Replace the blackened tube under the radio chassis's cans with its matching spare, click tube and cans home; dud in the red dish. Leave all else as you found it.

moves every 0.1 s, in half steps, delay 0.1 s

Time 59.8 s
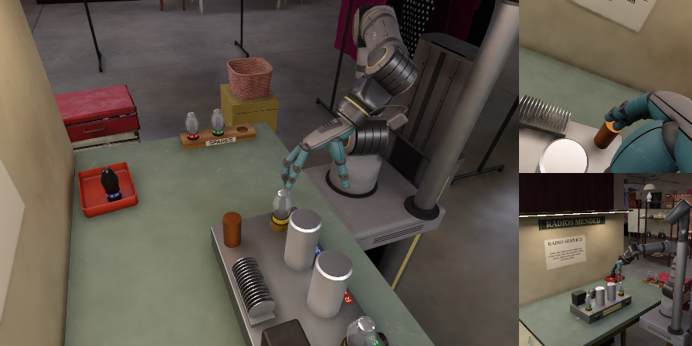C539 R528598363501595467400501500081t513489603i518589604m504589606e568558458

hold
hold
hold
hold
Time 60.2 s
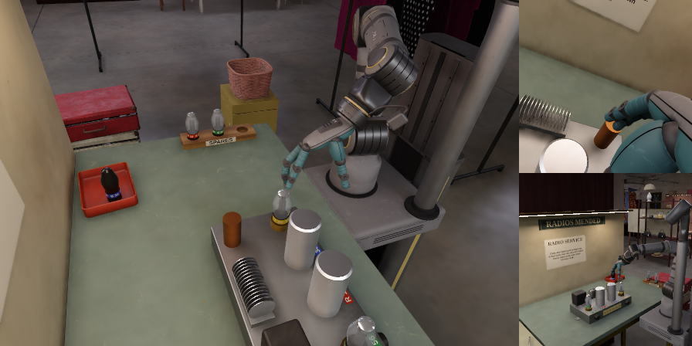C539 R528598363501595467400501500081t513489603i518589604m504589606e568558458

done
